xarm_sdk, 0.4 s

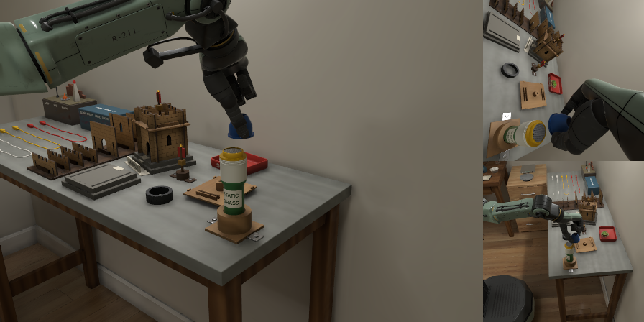R 631 -130 198, 25 -25 -93, 72 69 1, 22, tips 19 27 148, 20 82 150, 8 54 76, -13 51 68. Base. Camera 34 -608 405, 74 58 -34, 62 -79 -1
arm.set_servo_cartesian([631.3, -130.5, 198.0, 179.5, 21.0, 133.8])
arm.set_gripper_position(165)
arm.move_thumb(19.4, 26.9, 148.4)
arm.move_index(20.1, 82.1, 149.8)
arm.move_middle(8.0, 54.4, 75.8)
arm.move_ring(-13.4, 51.3, 67.6)
base.move(0.0, 0.0, 0.0)

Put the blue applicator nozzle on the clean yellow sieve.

arm.set_servo_cartesian([600.2, -136.7, 199.0, 179.9, 20.2, 137.8])
arm.set_gripper_position(51)
arm.move_thumb(20.4, 39.4, 145.8)
arm.move_index(21.9, 70.0, 146.9)
arm.move_middle(8.1, 53.7, 76.4)
arm.move_ring(-13.3, 50.9, 67.8)
base.move(-0.1, 0.0, 0.0)
